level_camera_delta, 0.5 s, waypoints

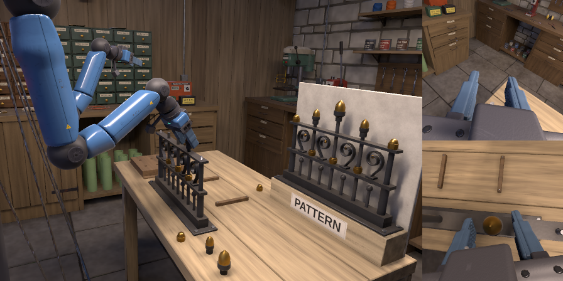R -69 294 1100, 41 82 38, 67 1 -74, 54. L -358 47 1592, 45 29 85, 88 0 -47, 40. Base. Camera 573, 1 25 97, 100 -3 0

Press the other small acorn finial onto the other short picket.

R500440490500500500500 L500500500 B500500500
